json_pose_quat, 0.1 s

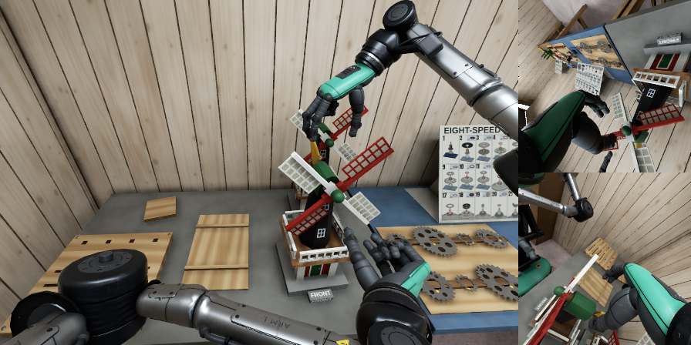R 551 -187 1281, 0 1 -100, -12 99 1, 80, tips 15 0 124, 24 94 126, 6 95 126, -10 40 66, -22 39 60. L 360 -197 1162, 100 5 1, -5 86 50, 41, tips 15 -19 124, 24 -75 126, 6 -75 125, -10 -40 66, -22 -40 60. Base. Head -3 31. Camera 96 -5 1472, 84 -4 -53, -5 -100 0
{"right": {"position": [0.551, -0.187, 1.281], "rotation": [0.000, -0.060, 0.998, 0.003], "gripper": 0.080, "thumb": [0.015, 0.000, 0.124], "index": [0.024, 0.094, 0.126], "middle": [0.006, 0.095, 0.126], "ring": [-0.010, 0.040, 0.066], "little": [-0.022, 0.039, 0.060]}, "left": {"position": [0.360, -0.197, 1.162], "rotation": [0.682, 0.165, 0.683, 0.203], "gripper": 0.041, "thumb": [0.015, -0.019, 0.124], "index": [0.024, -0.075, 0.126], "middle": [0.006, -0.075, 0.125], "ring": [-0.010, -0.040, 0.066], "little": [-0.022, -0.040, 0.060]}, "base": [0.000, 0.000, 0.000], "head": [-0.051, 0.549]}

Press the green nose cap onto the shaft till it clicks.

{"done": true}
